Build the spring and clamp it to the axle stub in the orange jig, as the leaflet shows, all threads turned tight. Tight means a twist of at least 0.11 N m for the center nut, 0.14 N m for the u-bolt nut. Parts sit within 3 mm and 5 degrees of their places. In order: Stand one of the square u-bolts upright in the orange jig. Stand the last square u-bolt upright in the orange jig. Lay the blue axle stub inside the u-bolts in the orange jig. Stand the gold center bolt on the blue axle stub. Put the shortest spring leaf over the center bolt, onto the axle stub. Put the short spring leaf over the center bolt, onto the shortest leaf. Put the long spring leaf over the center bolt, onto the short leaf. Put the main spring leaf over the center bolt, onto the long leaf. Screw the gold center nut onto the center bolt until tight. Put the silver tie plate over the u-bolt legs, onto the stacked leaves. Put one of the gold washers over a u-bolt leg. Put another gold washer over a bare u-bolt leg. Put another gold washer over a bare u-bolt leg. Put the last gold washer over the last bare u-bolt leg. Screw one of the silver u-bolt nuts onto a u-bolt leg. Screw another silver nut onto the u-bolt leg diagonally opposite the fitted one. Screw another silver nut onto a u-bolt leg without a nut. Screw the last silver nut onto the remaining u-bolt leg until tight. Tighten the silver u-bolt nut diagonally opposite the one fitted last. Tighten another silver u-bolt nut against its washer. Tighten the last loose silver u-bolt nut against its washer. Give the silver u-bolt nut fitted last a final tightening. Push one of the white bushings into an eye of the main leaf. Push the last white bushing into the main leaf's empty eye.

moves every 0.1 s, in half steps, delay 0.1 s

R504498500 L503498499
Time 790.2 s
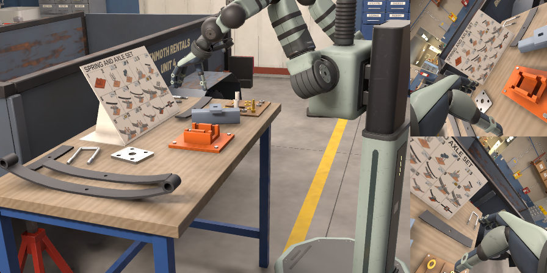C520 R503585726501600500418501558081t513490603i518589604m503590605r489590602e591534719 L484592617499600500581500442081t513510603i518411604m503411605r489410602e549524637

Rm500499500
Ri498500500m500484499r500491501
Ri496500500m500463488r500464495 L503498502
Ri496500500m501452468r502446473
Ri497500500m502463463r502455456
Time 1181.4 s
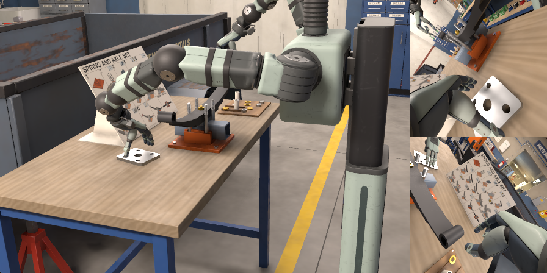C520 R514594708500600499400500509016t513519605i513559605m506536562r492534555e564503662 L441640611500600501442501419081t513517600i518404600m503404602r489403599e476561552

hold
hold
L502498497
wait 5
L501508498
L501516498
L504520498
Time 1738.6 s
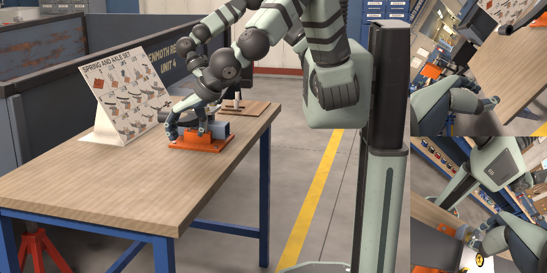C520 R502614647504600497573495432006t512526604i514551605m506538553r491536547e540533685 L485598522499600500594501465040t537478603i517425605m506425607r489426602e558513540

Rt510530486i505474487
Rt505514496i502487496
Rt499500500i501500500
Rt499499500i500501500
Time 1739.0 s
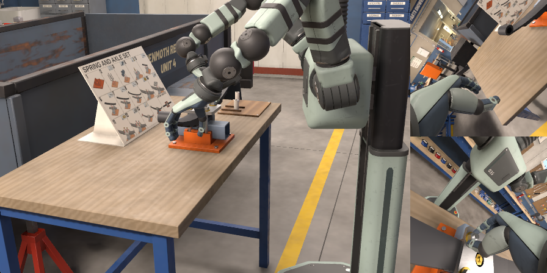C520 R501614647504600497573495432007t513525604i514552605m506538553r491536547e540533685 L485598522499600500594501465040t537478603i517425605m506425607r489426602e558513540

hold
Rt499500499i499500499
R502500501t500499499i500501499
Rt500494500i500505500m500500501r500499501
Ri499507500m500499504r500499504
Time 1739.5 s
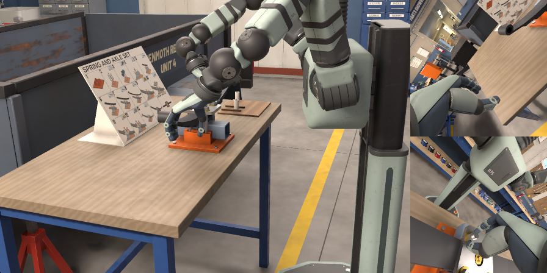C520 R501614647503600497573496432010t512523604i513554605m506538553r491536547e540533685 L485598522499600500594501465040t537478603i517425605m506425607r489426602e558513540

Rt500496501m500498506r500499505
Ri499502500m500499506r500500505
R502488501m500500505r500499505
R502474501m500500504
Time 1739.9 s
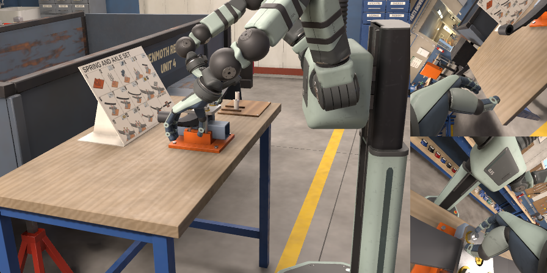C520 R501614647503600497573496432017t512518604i513561605m506536558r491535551e540533685 L485598522499600500594501465040t537478603i517425605m506425607r489426602e558513540

R502472497500498500500m500500502
R501478491500496500500m500500502r500500501
R496488481500490500500t500501500
R490494467500484500500
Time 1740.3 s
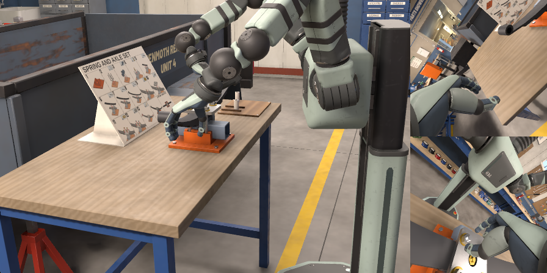C520 R501609646503600497574496433017t512518605i512560605m506536562r492534555e541532685 L485598522499600500594501465040t537478603i517425605m506425607r489426602e558513540

R489498465500482500500
R491500470500486500500
R492500471500486500500
R490500467500482500500
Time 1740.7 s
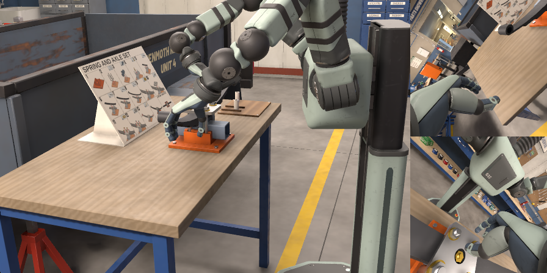C520 R498609639504600498581495442016t512519605i512560605m506536563r492534555e537534680 L485598522499600500594501465040t537478603i517425605m506425607r489426602e558513540

R490502467500484500500
R492504476500488500500
R497502486499492502500
R500500496
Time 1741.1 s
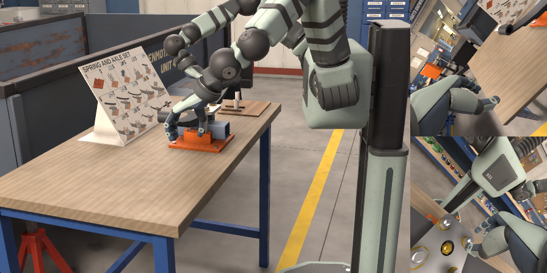C520 R496609633505600498587495451016t512519605i512560605m506536563r492534555e532537673 L485598522499600500594501465040t537478603i517425605m506425607r489426602e558513540

hold
hold
hold
hold
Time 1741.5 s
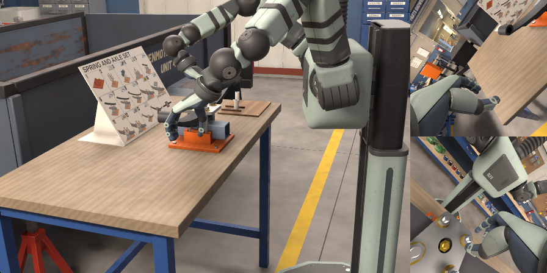C520 R496609632504600498588496452016t512519605i512560605m506537563r492534555e532537673 L485598522499600500594501465040t537478603i517425605m506425607r489426602e558513540

hold
R501504503501520498500
R502510504501536498500
R504516505500530500500
R504518505
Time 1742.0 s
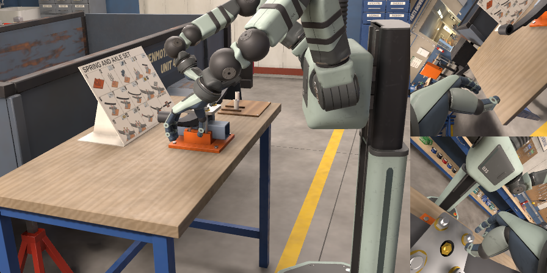C520 R496611632504600498581495441016t512519605i512560605m506536563r492534555e533537676 L485598522499600500594501465040t537478603i517425605m506425607r489426602e558513540

R503514502
R504506500500500500500
hold
hold
